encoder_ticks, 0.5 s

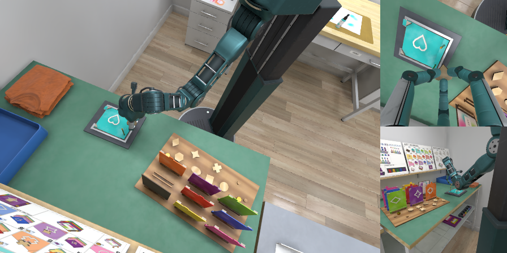R joints -30 40 93 -47 -107 -133, 554 167 132, 10 -9 -99, -74 66 -13, 17, tips 0 -15 150, 15 9 151, -15 9 151. Torso joints 658. Base. Camera 527 558 863, -25 -39 -89, -95 26 15
1702,2508,3109,1508,826,530,17,0,-15,150,15,9,151,-15,9,151,658,0,0,2048

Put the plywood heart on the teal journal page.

1837,2632,2743,1566,924,736,2,0,-13,149,7,4,147,-7,4,147,658,0,0,2048
